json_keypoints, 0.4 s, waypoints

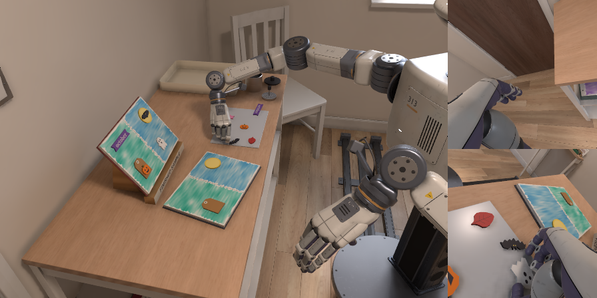R 528 -489 6, 0 0 -100, 14 99 0, 30, tips 16 16 107, 16 78 108, 6 43 74, -10 40 66, -22 39 59. L 532 232 226, 0 0 -100, -100 0 0, 96, tips 15 12 123, 21 -106 124, 4 -106 125, -13 -107 122, -28 -104 102. Base. Camera 826 596 813, -20 -77 -61, -96 29 -4
{"right": {"points": [527.8, -488.5, 125.7, 524.0, -513.2, 5.7, 531.0, -464.1, 5.6], "thumb": [15.7, 16.0, 107.0], "index": [16.0, 78.0, 107.8], "middle": [6.3, 43.3, 74.4], "ring": [-9.7, 40.0, 66.2], "little": [-21.5, 39.1, 59.4]}, "left": {"points": [531.8, 231.7, 345.6, 473.7, 231.6, 225.6, 589.7, 231.6, 225.6], "thumb": [15.1, 12.0, 123.1], "index": [21.1, -105.7, 124.2], "middle": [4.0, -106.2, 125.3], "ring": [-12.5, -106.9, 121.5], "little": [-28.1, -104.4, 102.2]}, "base": [0.0, 0.0, 0.000]}

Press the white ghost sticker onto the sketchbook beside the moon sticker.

{"right": {"points": [527.3, -488.2, 119.1, 523.6, -513.0, -0.8, 530.6, -463.9, -0.9], "thumb": [14.8, 16.0, 107.1], "index": [16.0, 78.1, 107.9], "middle": [6.3, 43.4, 73.7], "ring": [-9.7, 40.1, 65.7], "little": [-21.4, 39.1, 59.4]}, "left": {"points": [531.6, 231.8, 345.6, 473.5, 231.7, 225.6, 589.5, 231.6, 225.5]}, "base": [-0.1, -0.1, 0.000]}
